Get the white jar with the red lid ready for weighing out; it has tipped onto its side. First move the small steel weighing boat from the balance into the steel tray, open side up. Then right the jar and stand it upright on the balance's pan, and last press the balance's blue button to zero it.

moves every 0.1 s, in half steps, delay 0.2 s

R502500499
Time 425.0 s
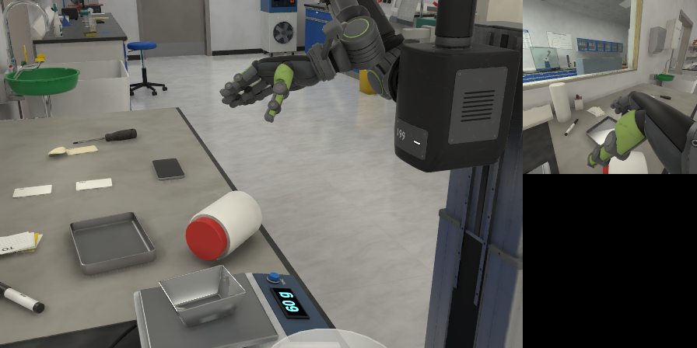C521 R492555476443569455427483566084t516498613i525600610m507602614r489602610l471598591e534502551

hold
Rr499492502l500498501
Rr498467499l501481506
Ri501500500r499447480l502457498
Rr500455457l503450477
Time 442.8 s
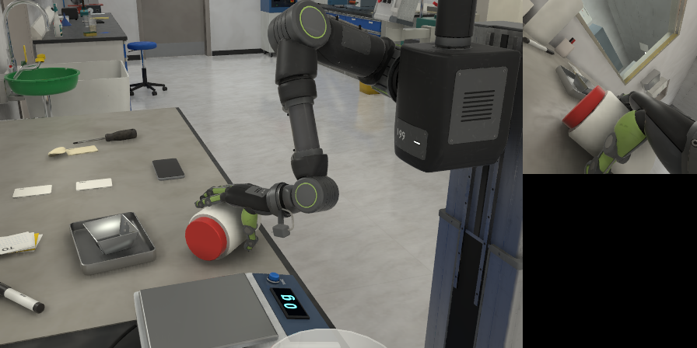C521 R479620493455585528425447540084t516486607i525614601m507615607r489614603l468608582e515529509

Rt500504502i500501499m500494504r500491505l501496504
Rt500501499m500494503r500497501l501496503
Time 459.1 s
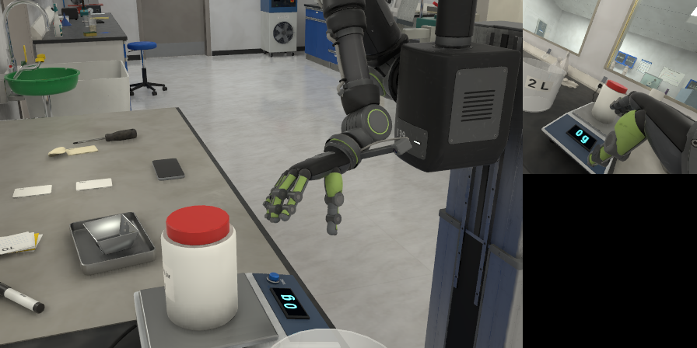C521 R515592439483585450418459460084t516498613i525598610m506602614r488602610l471596592e535502517

hold
hold
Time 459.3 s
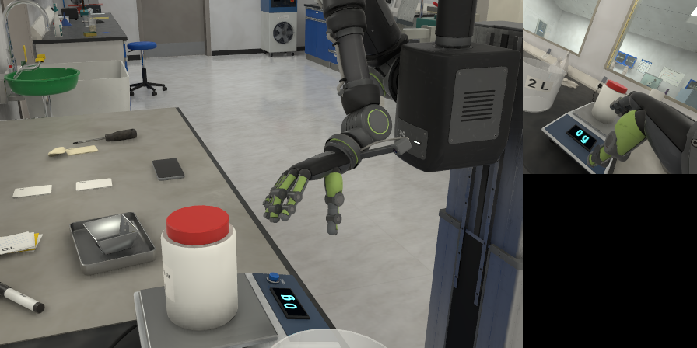C521 R515592439483585450418459460084t516498613i525598610m506602614r488602610l471597591e535502517

hold
hold
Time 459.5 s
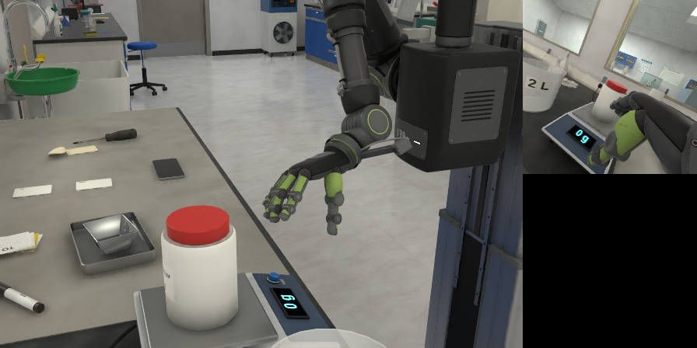C521 R515592439483585450418459460084t516498613i525598610m506602614r488602610l471597591e535502517

hold
hold
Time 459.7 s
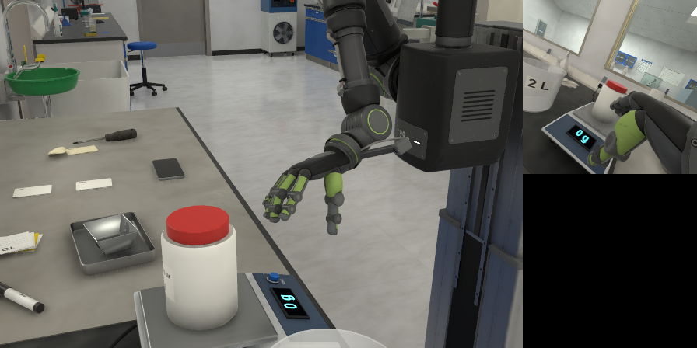C521 R515592439483585450418459460084t516498613i525598610m506602614r488602610l471597591e535502517

hold
hold
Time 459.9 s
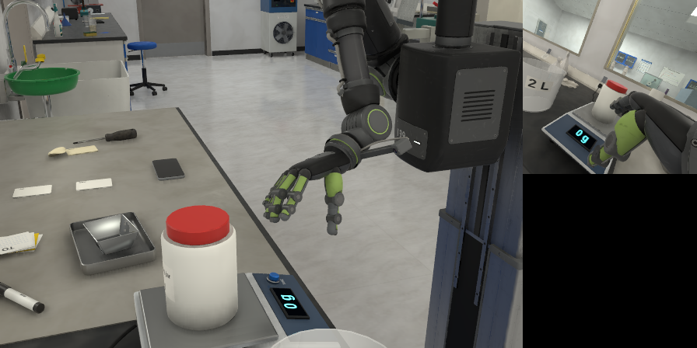C521 R515592439483585450418459460084t516498613i525598610m506602614r488602610l471597591e535502517

done
